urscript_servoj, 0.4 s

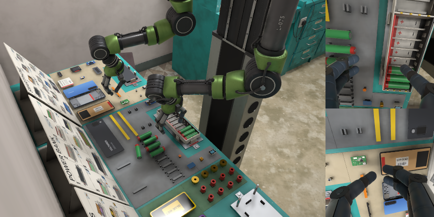R joints 18 -12 96 -11 -113 -20, 322 -314 892, 14 -1 -99, 99 1 14, 11, tips 0 -15 145, 12 14 146, -12 14 147. L joints -48 -9 87 30 -105 49, 213 -9 868, 0 0 -100, -100 0 0, 76, tips 0 47 145, 12 -46 146, -12 -46 146. Torso joints 833. Base. Camera 695 623 1670, -42 -61 -67, -83 56 2
servoj([0.3120, -0.2137, 1.6686, -0.1914, -1.9753, -0.3489]) # right
rq_move(233) # right
set_thumb([0.000, -0.015, 0.145]) # right
set_index([0.012, 0.014, 0.146]) # right
set_middle([-0.012, 0.014, 0.147]) # right
servoj([-0.8415, -0.1551, 1.5187, 0.5257, -1.8334, 0.8590]) # left
rq_move(102) # left
set_thumb([0.000, 0.047, 0.145]) # left
set_index([0.012, -0.046, 0.146]) # left
set_middle([-0.012, -0.046, 0.146]) # left
set_torso([0.833])
set_base([0.000, 0.000, 0.0000])

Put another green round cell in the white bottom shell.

set_middle([-0.012, 0.013, 0.146]) # right
servoj([-0.7443, 0.1138, 1.2145, 0.4726, -1.8473, 0.7554]) # left
rq_move(101) # left
set_index([0.012, -0.047, 0.146]) # left
set_base([0.000, 0.000, 0.0001])
